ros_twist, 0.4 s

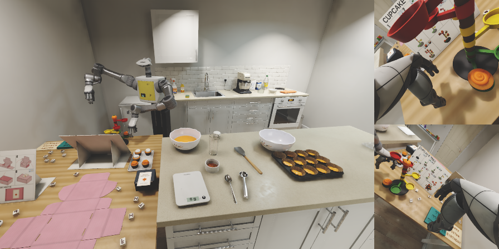R 582 -290 379, 0 0 -100, 82 57 0, 74, tips 11 6 134, 26 95 135, 7 96 135, -11 44 71. L 558 135 106, -14 -3 -99, -96 -23 14, 73, tips 11 -6 134, 26 -95 135, 7 -95 135, -11 -43 71. Base. Camera 1552 1125 779, -83 -37 -41, -40 92 -1

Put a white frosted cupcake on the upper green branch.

right_twist: {linear: {x: 0.000, y: 0.000, z: 0.000}, angular: {x: 0.00, y: 0.00, z: 0.00}}
right_gripper: {position: 0.074}
right_thumb: {thumb_x: 0.000, thumb_y: 0.000, thumb_z: 0.000}
right_index: {index_x: 0.000, index_y: 0.000, index_z: 0.000}
right_middle: {middle_x: 0.000, middle_y: 0.000, middle_z: 0.000}
right_ring: {ring_x: 0.000, ring_y: 0.000, ring_z: 0.000}
left_twist: {linear: {x: 0.100, y: 0.236, z: 0.041}, angular: {x: -0.03, y: 0.06, z: -0.27}}
left_gripper: {position: 0.073}
left_thumb: {thumb_x: 0.000, thumb_y: 0.000, thumb_z: 0.000}
left_index: {index_x: 0.000, index_y: 0.000, index_z: 0.000}
left_middle: {middle_x: 0.000, middle_y: 0.000, middle_z: 0.000}
left_ring: {ring_x: 0.000, ring_y: 0.000, ring_z: 0.000}
cmd_vel: {linear: {x: 0.000, y: 0.000}, angular: {z: 0.000}}
